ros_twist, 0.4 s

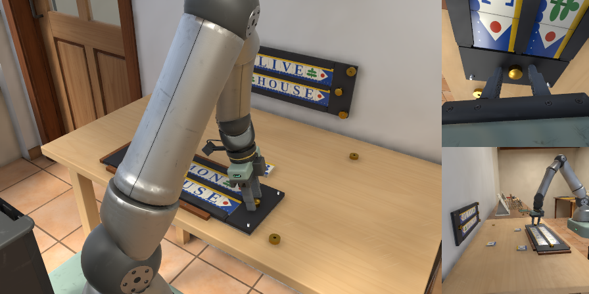R 445 12 893, 7 -24 -97, 96 27 0, 42. Base. Camera -206 -361 1512, 69 50 -53, 59 -81 0

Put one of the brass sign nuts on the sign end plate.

twist: {linear: {x: 0.003, y: -0.001, z: 0.034}, angular: {x: 0.00, y: 0.00, z: 0.00}}
gripper: {position: 0.042}
cmd_vel: {linear: {x: 0.000, y: 0.000}, angular: {z: 0.000}}
